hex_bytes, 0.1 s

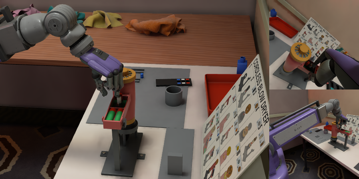R -84 588 1036, 0 100 0, 97 -1 -26, 5, tips 15 31 122, 16 65 123, 7 36 86, -8 32 79, -18 33 70. Base. Camera 795, -2 49 87, 100 4 0

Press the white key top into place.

801800813800800800F2F800800800800800800800800800800800800800800800800800800
